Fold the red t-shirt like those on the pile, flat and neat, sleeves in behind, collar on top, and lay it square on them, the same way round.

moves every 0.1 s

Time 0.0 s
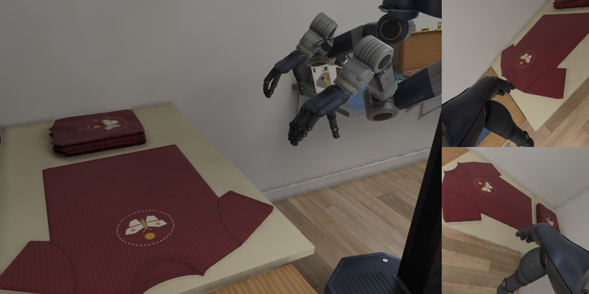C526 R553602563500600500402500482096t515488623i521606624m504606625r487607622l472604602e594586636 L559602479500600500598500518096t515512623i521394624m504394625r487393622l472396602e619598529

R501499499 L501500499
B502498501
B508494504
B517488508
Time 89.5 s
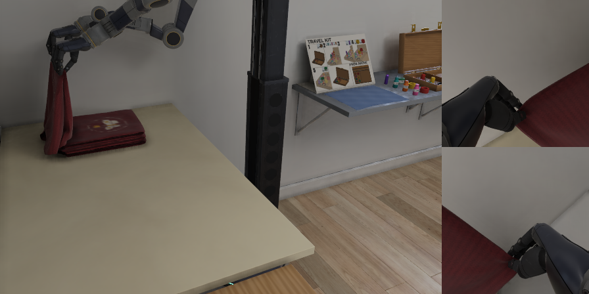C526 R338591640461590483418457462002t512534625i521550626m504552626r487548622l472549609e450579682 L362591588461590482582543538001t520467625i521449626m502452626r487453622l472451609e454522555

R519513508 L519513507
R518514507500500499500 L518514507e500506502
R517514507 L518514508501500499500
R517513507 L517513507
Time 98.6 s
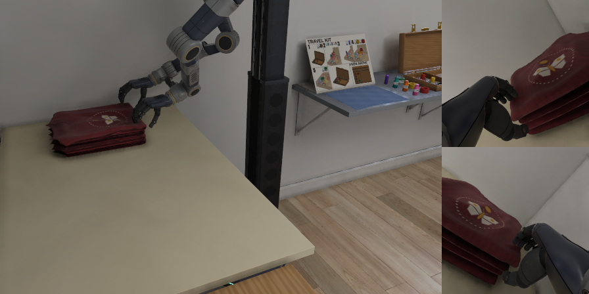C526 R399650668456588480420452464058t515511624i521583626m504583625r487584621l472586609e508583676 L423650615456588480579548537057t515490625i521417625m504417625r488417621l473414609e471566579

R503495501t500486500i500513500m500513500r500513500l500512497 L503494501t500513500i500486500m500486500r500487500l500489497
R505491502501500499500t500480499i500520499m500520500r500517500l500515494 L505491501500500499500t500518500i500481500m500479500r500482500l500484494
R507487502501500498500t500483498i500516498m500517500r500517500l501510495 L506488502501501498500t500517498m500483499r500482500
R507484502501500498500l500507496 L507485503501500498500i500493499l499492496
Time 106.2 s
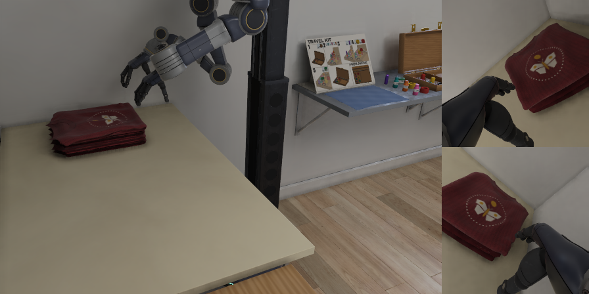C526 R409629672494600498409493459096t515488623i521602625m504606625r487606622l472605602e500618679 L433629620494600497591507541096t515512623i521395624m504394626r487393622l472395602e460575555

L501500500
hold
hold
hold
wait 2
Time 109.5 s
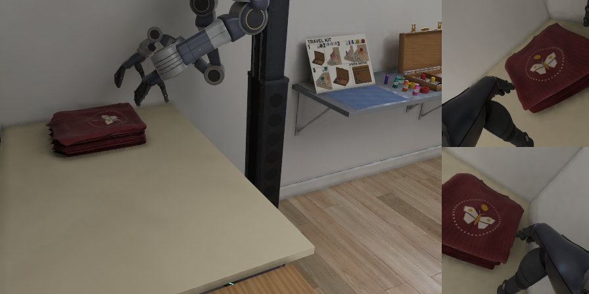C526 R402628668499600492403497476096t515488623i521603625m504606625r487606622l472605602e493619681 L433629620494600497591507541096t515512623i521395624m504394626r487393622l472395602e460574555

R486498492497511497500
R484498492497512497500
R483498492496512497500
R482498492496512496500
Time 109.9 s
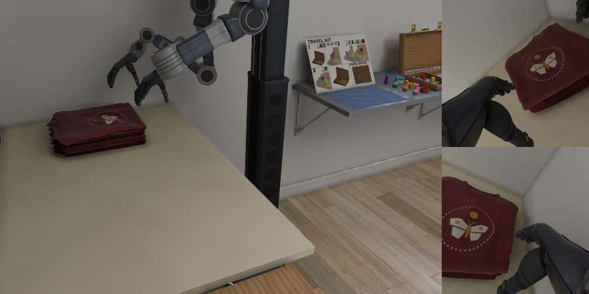C526 R395628664502599486400501493096t515488623i521603625m504606625r487606622l472605602e483620683 L433629620494600497591507541096t515512623i521395624m504394626r487393622l472395602e460574555

R481498492496512496500
R480498491496513496500
R479498491496513496500
R478498492496513496500
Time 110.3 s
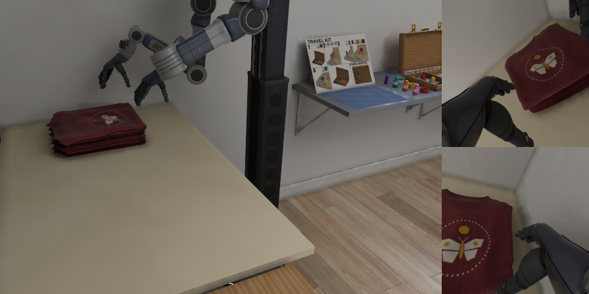C526 R385627660506598479401509513096t515488623i521604625m504606625r487606622l472605602e471619684 L433629620494600497591507541096t515512623i521395624m504394626r487393622l472395602e460574555

R478498492495513496500
R477498492496513496500
R476499493496514496500
R475500493496513497500
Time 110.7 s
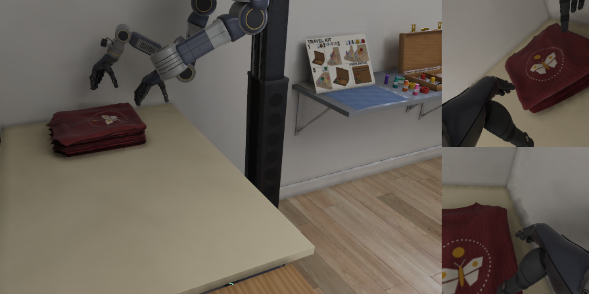C526 R374627656508596471407517532096t515488623i521604625m504606625r487606622l472605602e459616682 L433629620493600497591507541096t515512623i521395624m504394626r487393622l472395602e460574555

R475501494496513497500
R474502495496513497500
R474503495496512497500
R475504495496511496500
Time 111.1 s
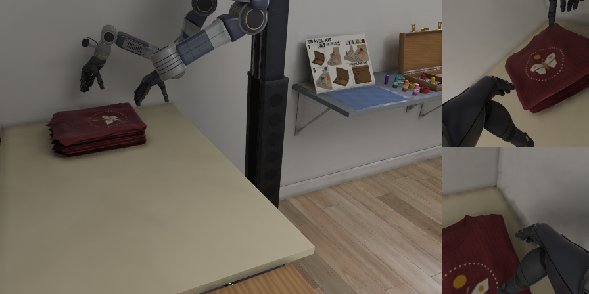C526 R362628654507593464416525548096t515488623i521604625m504606625r487606622l472605602e448611680 L433629620493600497591507541096t515512623i521395624m504394626r487393622l472395602e460574555

R476505496497511497500
R478506496497511497500
R480506496497510497500
R483507496497509498500
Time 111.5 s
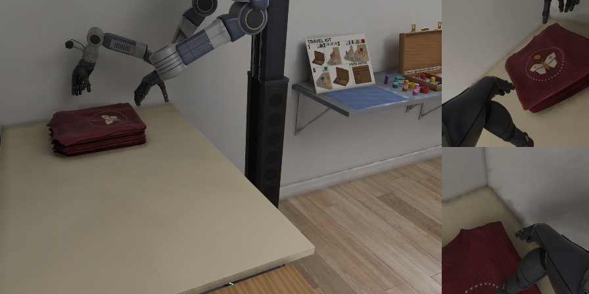C526 R351631652506591458426532560096t515488623i521604625m504606625r487606622l472605602e439605677 L433629620494600497591507541096t515512623i521395624m504394626r487393622l472395602e460574555

R485508497497508498500
R486510497498508498500
R487513497499507499500
R491515498
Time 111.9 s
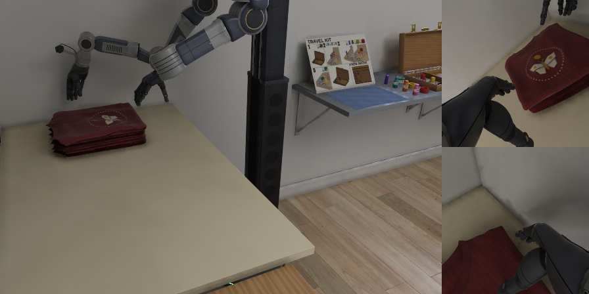C526 R344637650504589455435537567096t515488623i521604625m504606625r487606622l472605602e435601675 L433629620494600497591507541096t515512623i521395624m504394626r487393622l472395602e460574555

R494516498499501500500
R498515499
R500514499
R501513500
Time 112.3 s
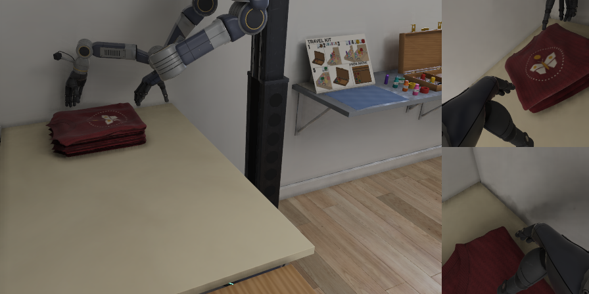C526 R342644650504589454436538567096t515488623i521604625m504606625r487606622l472605602e434601674 L433629620494600497591507541096t515512623i521395624m504394626r487393622l472395602e460574555

R502513500
R501512500
R501511499
R501508500
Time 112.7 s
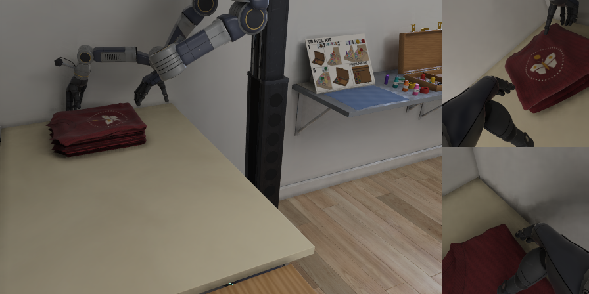C526 R342649650504589454436538567096t515488623i521604625m504606625r487606622l472605602e435601674 L433629620494600497591507541096t515512623i521395624m504394626r487393622l472395602e460574555

R502507500
R502504500
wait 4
R501498500
hold
R501498500
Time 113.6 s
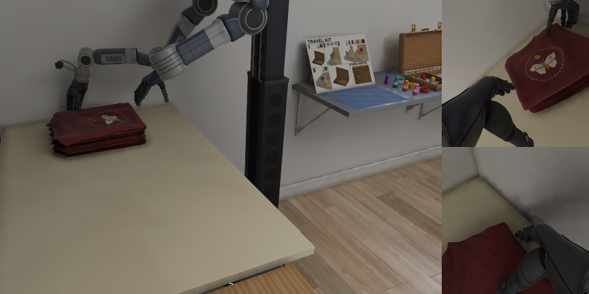C526 R342652650504589454436537567096t515488623i521604625m504606625r487606622l472605602e435602674 L433629620494600497591507541096t515512623i521395624m504394626r487393622l472395602e460574555

hold
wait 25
R503499497
R504499495
R504498493
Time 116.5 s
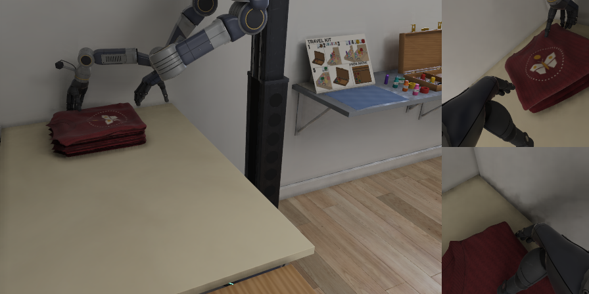C526 R343652649504589454436537567096t515488623i521604625m504606625r487606622l472605602e436602674 L433629620494600497591507541096t515512623i521395624m504394626r487393622l472395602e460574555

R505498492
R506498492
R506498491
R505497491
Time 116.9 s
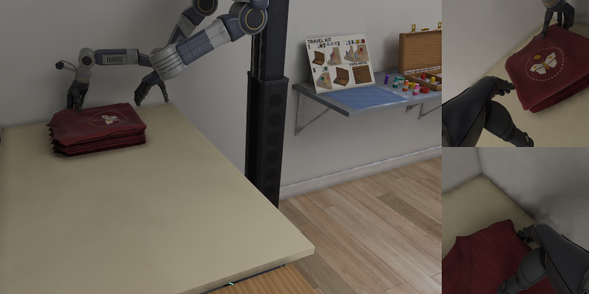C526 R345651645504589454436537567096t515488623i521604625m504606625r487606622l472605602e437603673 L433629620494600497591507541096t515512623i521395624m504394626r487393622l472395602e460574555

R505496491
R505494491e499500500
R506493491e499499500
R505493492
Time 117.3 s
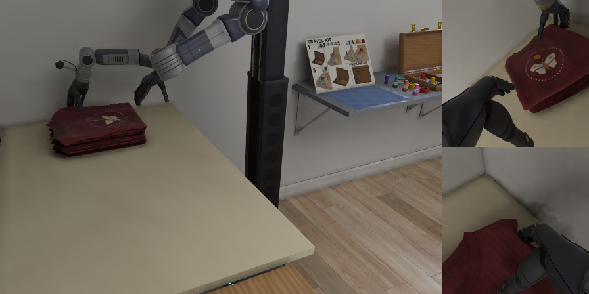C526 R346649641503589454436537567096t515488623i521604625m504606625r487606622l472605602e437603672 L433629620494600497591507541096t515512623i521395624m504394626r487393622l472395602e460574555

R505495491
R506496490
R506497491
R505498491i500502499
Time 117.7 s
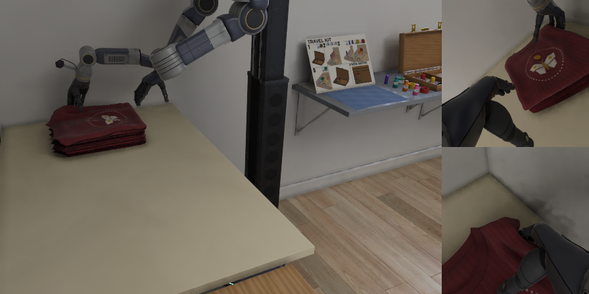C526 R348647637503589454436537567096t515488623i521604625m504607625r487606622l472605602e438603671 L433629620494600497591507541096t515512623i521395624m504394626r487393622l472395602e460574555

R505498491
R504499492
R504500494i500504499
R503500496
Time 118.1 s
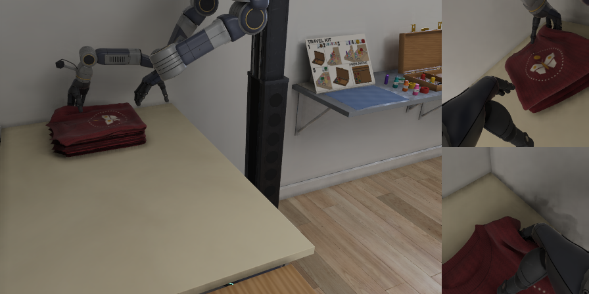C526 R349647634503589454436537567096t515488623i521604625m504607625r487607621l472605602e438603670 L433629620494600497591507541096t515512623i521395624m504394626r487393622l472395602e460574555

Rm500498500
hold
Ri500499500
hold
Rr501500501
hold
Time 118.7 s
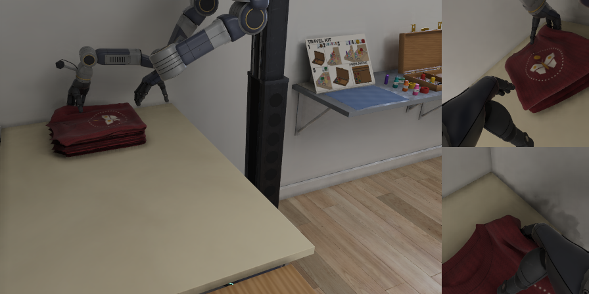C526 R350647634503589454436537567096t515488623i521606624m504606625r488607622l472605602e438603670 L433629620494600497591507541096t515512623i521395624m504394626r487393622l472395602e460574555

Ri500499501
Rr500499500
hold
hold
Rm500499501
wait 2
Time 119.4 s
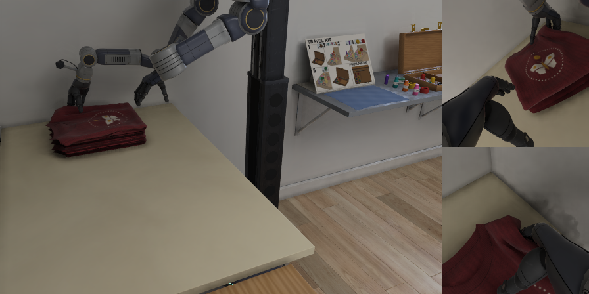C526 R350647634503589454436537567096t515488623i521606624m504606626r487607622l472605602e438603670 L433629620494600497591507541096t515512623i521395624m504394626r487393622l472395602e460574555

hold
Rm501499500r499499500
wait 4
Rm499500500
hold
hold
hold
R502500500500500500500
Ri501500500
hold
hold
Rm500501500r500500499
Rr500501500
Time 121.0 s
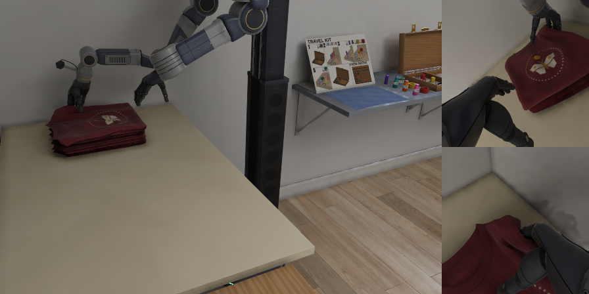C526 R350647634503589455436537567096t515488623i521606624m504606625r488607621l472605602e438603670 L433629620494600497591507541096t515512623i521395624m504394626r487393622l472395602e460574555

R502499498498500499500r500501500
R502498497497499498500r500500501
R502498497497499498500
R503498496497499498500m500499500
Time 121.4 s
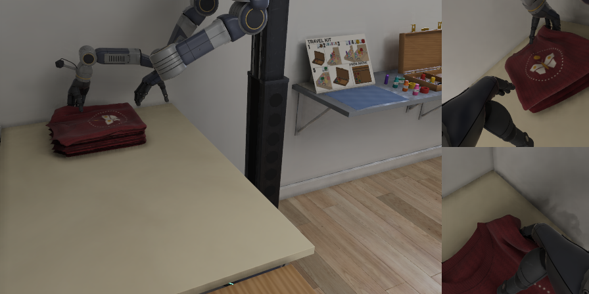C526 R350646633506587452436540565096t515488623i521606624m504608625r488608622l472605602e438603670 L433629620494600497591507541096t515512623i521395624m504394626r487393622l472395602e460574555

R503498495496499497500i499500500r500498500
R503498495496499497500m500498500
R503498495496498497500i500499500
R503498496496498497500
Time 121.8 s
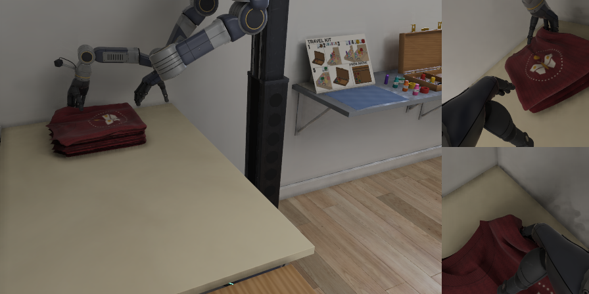C526 R351646631511584447436547561096t515488623i521606624m504606625r488607621l472605602e437602669 L433629620494600497591507541096t515512623i521395624m504394626r487393622l472395602e460574555

R503497496496499497500
R503497496496499498500r499499501
R503498496496499498500i500499500
R503498497497499498500
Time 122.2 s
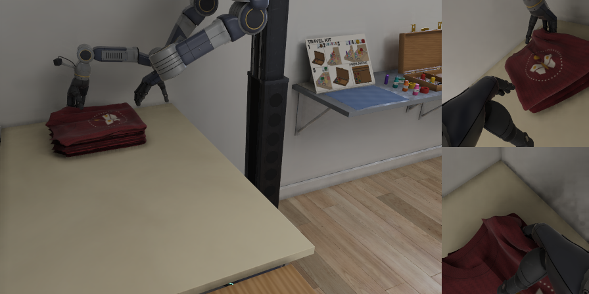C526 R352645629515581443437552558096t515488623i521605624m504606625r487607622l472605602e436601669 L433629620494600497591507541096t515512623i521395624m504394626r487393622l472395602e460574555

R503498497497499498500i500498500
Ri500497501
R502499499499500499500i500495502
Ri500495502m500501500
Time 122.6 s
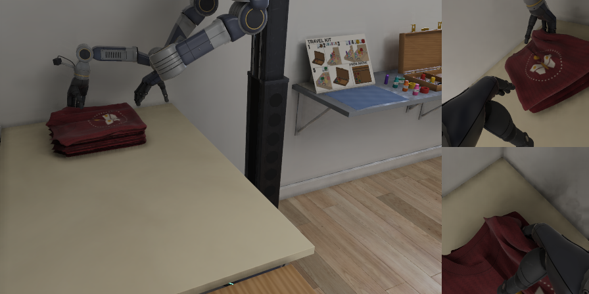C526 R353644628517579441438555556096t515488623i521602625m504606625r487606622l472605602e436601669 L433629620494600497591507541096t515512623i521395624m504394626r487393622l472395602e460574555

Ri500494501
Ri500495501
Rr500500499
Ri500495502
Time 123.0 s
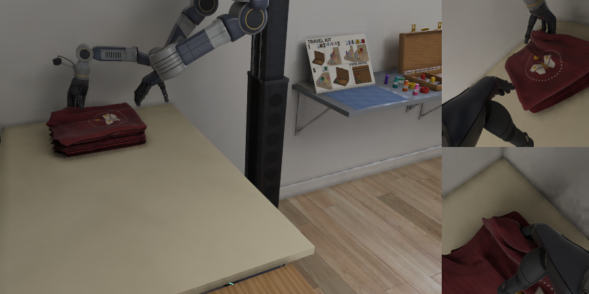C526 R353644628517579441438555556096t515488623i521598626m504606625r487606622l472605602e436601669 L433629620494600497591507541096t515512623i521395624m504394626r487393622l472395602e460574555

R502500499
Ri500497500
R501500500i500499500
R501500500i501501499
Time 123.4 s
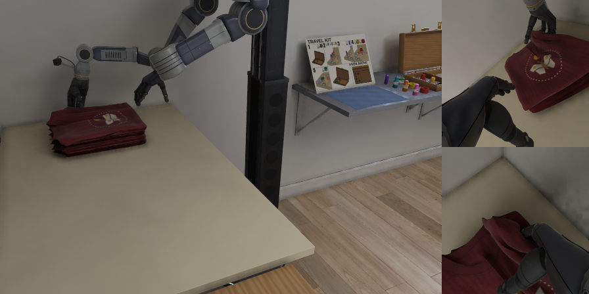C526 R353645628517579441438555556096t515488623i520596627m504606625r488606621l472605602e436601669 L433629620494600497591507541096t515512623i521395624m504394626r487393622l472395602e460574555

hold
Ri500501500r500501501
hold
hold
Ri500499500
hold
hold
Rr500501499
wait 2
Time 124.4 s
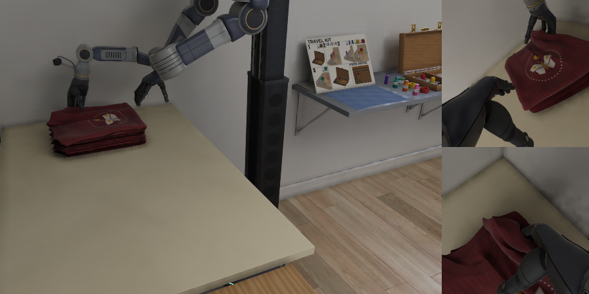C526 R353644628517579441438555556096t515488623i521597626m504607625r487607622l472605602e436601669 L433629620493600497591507541096t515512623i521395624m504394626r487393622l472395602e460574555

hold
hold
Ri500499500r499502500
hold
hold
Ri500498501
Ri500497501
Ri500498500
Ri501500500
Ri500501500
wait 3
Ri500501500
Rr500502499
hold
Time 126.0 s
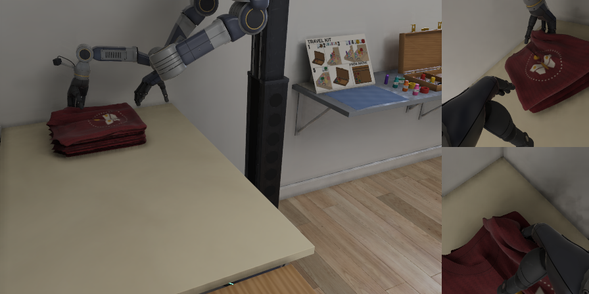C526 R353644628517579441438555556096t515488623i521598626m504607625r488607622l472605602e436601669 L433629620494600497591507541096t515512623i521395624m504394626r487393622l472395602e460574555

Ri500501499
hold
R500500502500500501500i500503499r499502499
R499500505501500501500i500505499
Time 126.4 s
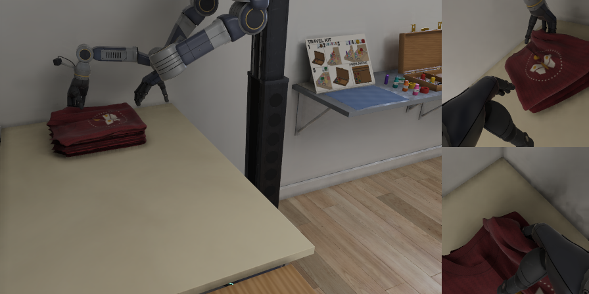C526 R352645629516580442438554556096t515488623i521600625m504607625r488607621l472605602e436601669 L433629620494600497591507541096t515512623i521395624m504394626r487393622l472395602e460574555

R498500507502500501500i500505499
R498500507502501501500i500504499r499502500
R498500508502501502500i500503499
R497500509502501502500
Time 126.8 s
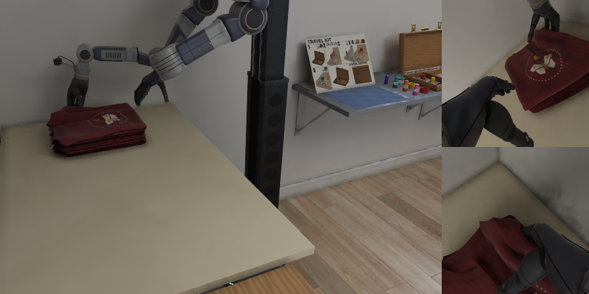C526 R351645632514582444437551559096t515488623i521605624m504607625r487608621l472605602e436601670 L433629620494600497591507541096t515512623i521395624m504394626r487393622l472395602e460574555

R497500509502501502500
R497500509502501502500r501500500
R497501510502501502500r501499500
R496501511503501502500
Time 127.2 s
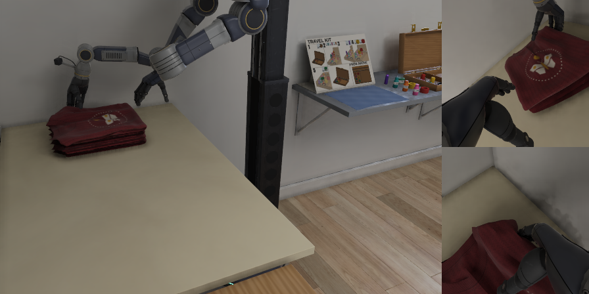C526 R349646637511584447437547561096t515488623i521606624m504607625r488608621l472605602e436602671 L433629620494600497591507541096t515512623i521395624m504394626r487393622l472395602e460574555

R496500510503501502500
R496499510502501502500
R496501510502501502500
R497502510503500502500
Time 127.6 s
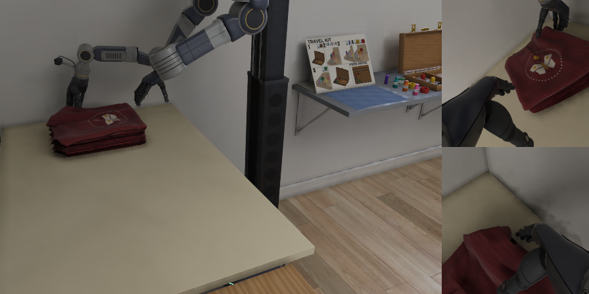C526 R346647642508586450436543564096t515488623i521606624m504607625r488607621l472605602e436602672 L433629620494600497591507541096t515512623i521395624m504394626r487393622l472395602e460574555

R497503509503500502500
R497503509502501502500
R497502508502501502500
R498502507502501502500
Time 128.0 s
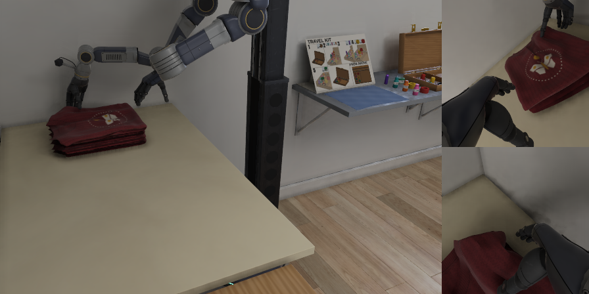C526 R344648646505588453436539566096t515488623i521606624m504607625r488607621l472605602e436602673 L433629620494600497591507541096t515512623i521395624m504394626r487393622l472395602e460574555

R498502506
R499502505501501501500
R500500503
hold
hold
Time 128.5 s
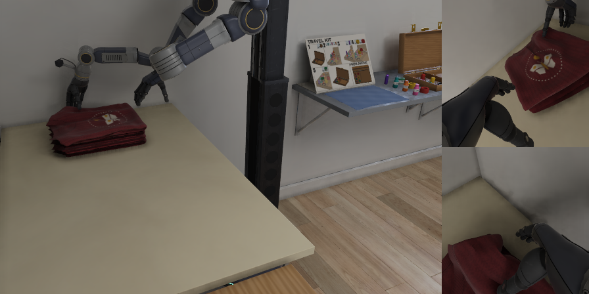C526 R344649647503589454436537567096t515488623i521606624m504607625r488607621l472605602e436602674 L433629620494600497591507541096t515512623i521395624m504394626r487393622l472395602e460574555

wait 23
R501498500
R501495500
R501491500
R502487500
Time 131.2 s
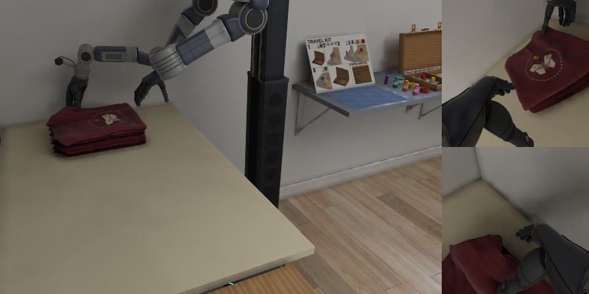C526 R344647648503589454436537567096t515488623i521606624m504607625r488607621l472605602e435602674 L433629620494600497591507541096t515512623i521395624m504394626r487393622l472395602e460574555

R502485499501499501500
R501486499502497502500
R502486498502495503500
R504487497502493504500
